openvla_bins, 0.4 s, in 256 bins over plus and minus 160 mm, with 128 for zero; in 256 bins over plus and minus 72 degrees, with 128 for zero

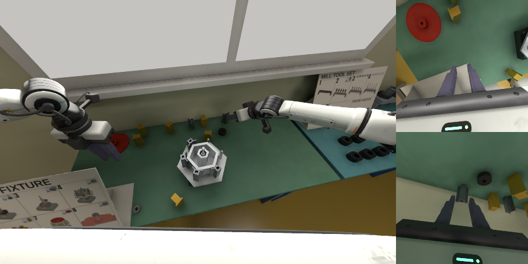R 189 -83 699, -24 1 97, -92 30 -23, 40. L -310 88 474, 0 62 79, 100 1 -1, 31. Base. Head 1 52. Camera 603, 0 -62 -79

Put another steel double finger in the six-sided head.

123 128 141 128 127 128 79 128 128 128 128 128 128 61 128 128 128 128 128
